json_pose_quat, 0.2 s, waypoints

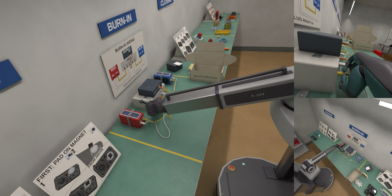R 773 -221 42, 36 -45 -82, -46 -85 26, 0, tips 13 38 103, 19 59 104, 7 32 70, -8 29 65, -18 31 57. Base. Camera 494 674 785, 28 -76 -58, -96 -25 -15
{"arm": {"position": [0.773, -0.221, 0.042], "rotation": [0.191, 0.932, -0.201, 0.232], "gripper": 0.000, "thumb": [0.013, 0.038, 0.103], "index": [0.019, 0.059, 0.104], "middle": [0.007, 0.032, 0.070], "ring": [-0.008, 0.029, 0.065], "little": [-0.018, 0.031, 0.057]}, "base": [0.000, 0.000, 0.000]}

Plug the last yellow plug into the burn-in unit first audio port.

{"arm": {"position": [0.762, -0.211, 0.061], "rotation": [0.192, 0.932, -0.202, 0.232], "thumb": [0.014, 0.033, 0.104], "index": [0.019, 0.063, 0.105], "middle": [0.007, 0.033, 0.073], "ring": [-0.008, 0.029, 0.066], "little": [-0.017, 0.031, 0.058]}}
